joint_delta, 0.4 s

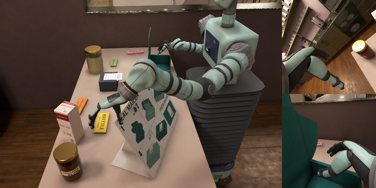R joints -27 27 14 137 9 -91 147, 295 -498 126, 70 -18 -69, -20 -98 6, 54, tips 13 7 105, 18 73 106, 3 73 106. L joints 70 53 5 49 56 -91 16, 654 550 378, 15 16 -97, -97 -17 -18, 80, tips 13 7 104, 18 -86 105, 3 -86 106. Torso joints 268. Base. Camera 587 1045 851, -7 -80 -59, -100 10 -1

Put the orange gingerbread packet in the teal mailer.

R518486441527412467496521t500489500i500510500m500510500 L500500500501500499501500t500500500m500499500
